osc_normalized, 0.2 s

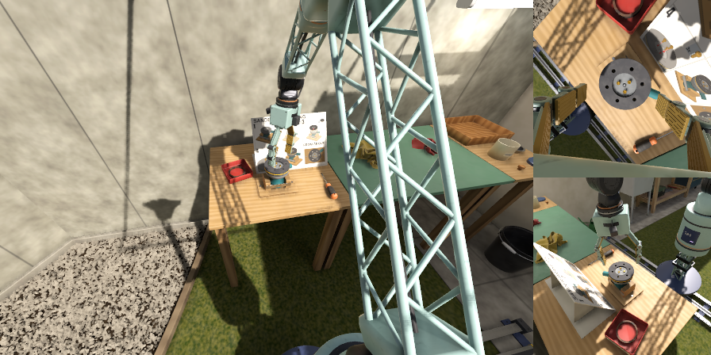R 828 -16 194, -9 9 -99, 71 -70 -12, 142. Base. Camera 62 194 778, 73 -14 -67, -19 -98 0

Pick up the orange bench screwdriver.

[-0.043, -0.088, 0.040, 0.153, 0.189, -0.284, -0.61, 0.000, 0.000, 0.000]
